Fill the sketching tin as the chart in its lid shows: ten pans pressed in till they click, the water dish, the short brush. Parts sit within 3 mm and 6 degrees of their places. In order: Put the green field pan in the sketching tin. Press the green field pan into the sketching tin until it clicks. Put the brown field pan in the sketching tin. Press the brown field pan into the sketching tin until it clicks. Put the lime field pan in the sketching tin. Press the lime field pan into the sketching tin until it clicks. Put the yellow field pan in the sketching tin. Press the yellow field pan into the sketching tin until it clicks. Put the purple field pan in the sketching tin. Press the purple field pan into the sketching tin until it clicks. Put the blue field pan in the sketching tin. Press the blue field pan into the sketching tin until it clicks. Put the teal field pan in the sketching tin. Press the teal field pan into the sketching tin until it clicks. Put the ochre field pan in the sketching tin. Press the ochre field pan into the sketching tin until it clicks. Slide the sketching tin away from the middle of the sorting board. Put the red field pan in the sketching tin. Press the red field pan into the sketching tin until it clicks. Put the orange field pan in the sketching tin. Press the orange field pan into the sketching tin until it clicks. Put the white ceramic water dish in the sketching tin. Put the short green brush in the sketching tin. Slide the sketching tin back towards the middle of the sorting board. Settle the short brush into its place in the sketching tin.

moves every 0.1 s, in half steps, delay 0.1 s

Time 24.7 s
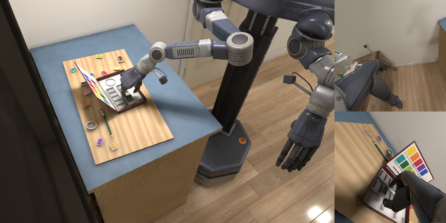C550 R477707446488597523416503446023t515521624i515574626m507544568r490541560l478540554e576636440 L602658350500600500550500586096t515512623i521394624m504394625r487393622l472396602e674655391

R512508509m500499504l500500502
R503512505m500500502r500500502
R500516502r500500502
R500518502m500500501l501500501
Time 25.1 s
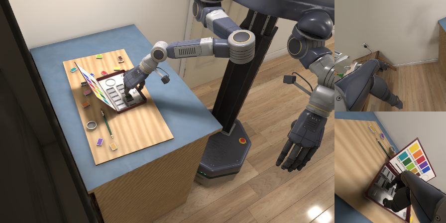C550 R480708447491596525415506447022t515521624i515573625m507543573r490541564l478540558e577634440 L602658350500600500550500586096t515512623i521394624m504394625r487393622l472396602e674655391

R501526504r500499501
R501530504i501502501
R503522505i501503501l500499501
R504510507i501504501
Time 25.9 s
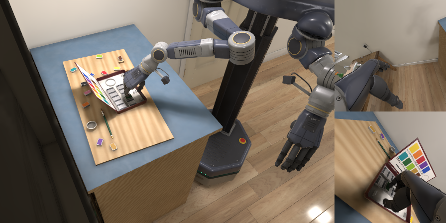C550 R480708447491596525415506447023t515521624i515574625m507543574r490540566l478539560e577634440 L602659350500600500550500586096t515512623i521394624m504394625r487393622l472396602e674655391

Ri500498500
hold
R498500501t500499500i500500499
R489494495497502503500
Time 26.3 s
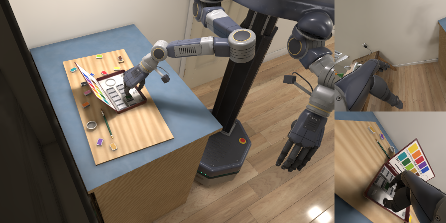C550 R480707448492596525415506447023t515521624i516573626m507543574r490540566l478539560e577633440 L602658350500600500550500586096t515512623i521394624m504394625r487393622l472396602e674655391

R481490492496504507500
R481492492496502507500
R483496494494502507500
R486500497
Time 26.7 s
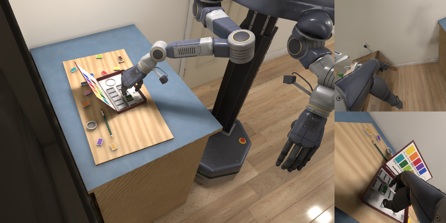C550 R476706445488597523414501448024t515520624i516574625m507543574r490540566l478539560e576635440 L602658350500600500550500586096t515512623i521394624m504394625r487393622l472396602e674655391

R490502498
hold
hold
hold
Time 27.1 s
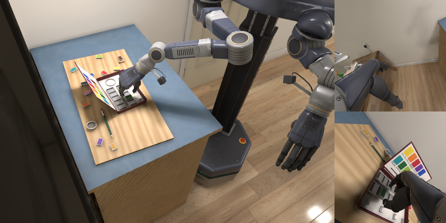C550 R474706444487597522414500449024t515520624i516574625m507543574r490540566l478539560e576635439 L602658350500600500550500586096t515512623i521394624m504394625r487393622l472396602e674655391

R500506502
R500514500
R500520500
R500522502500500500500
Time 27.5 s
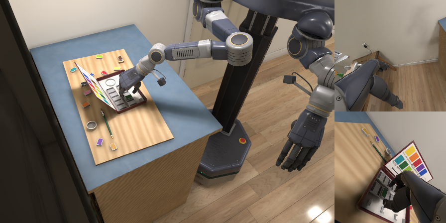C550 R475708444487597522414500449024t515520624i516574625m507543574r490540566l478539560e576636439 L602658350500600500550500586096t515512623i521394624m504394625r487393622l472396602e674655391

R499518504
R500512502
hold
hold
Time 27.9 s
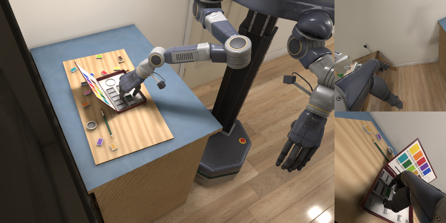C550 R475711444487597522414500449024t515520624i516574625m507543574r490540566l478539560e575639439 L602658350500600500550500586096t515512623i521394624m504394625r487393622l472396602e674655391

hold
Rt500505500i500496500
R499500504
hold
Rt500504500i500496500
Rt500504500
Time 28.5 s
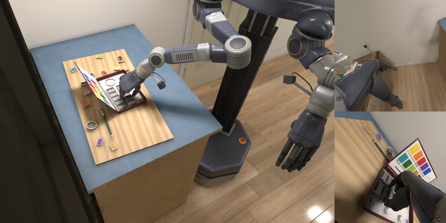C550 R475711444487597522414500449018t515524624i516571625m507543574r490540566l478539560e575640439 L602658350500600500550500586096t515512623i521394624m504394625r487393622l472396602e674655391

Ri499496500
Ri500498500
Rt500509498i501491498m500500498r500500498l501501498
Rt501517495i502484495m500500497r500500497
